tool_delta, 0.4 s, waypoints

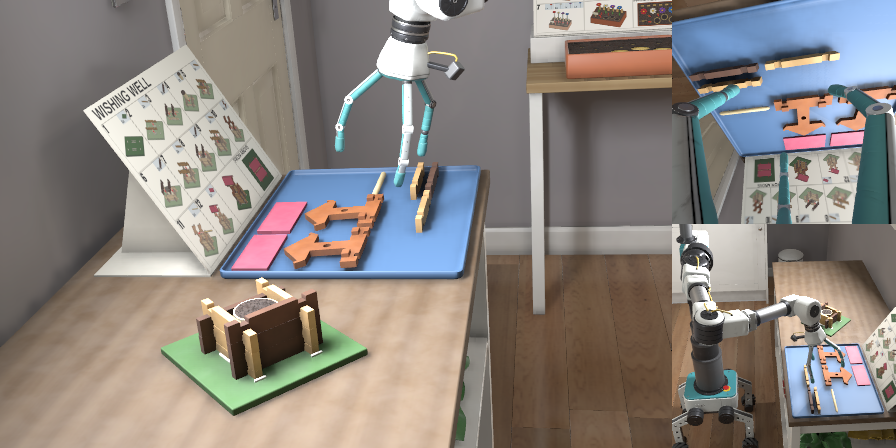R 36 489 1441, -23 97 8, -75 -12 -65, 148, tips 0 -81 199, 70 40 199, -70 40 200. Base. Camera 1383, -4 38 92, 100 10 0

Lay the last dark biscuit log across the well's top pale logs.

R461409521497501486499t500500500i500500500m499500499 B500500500
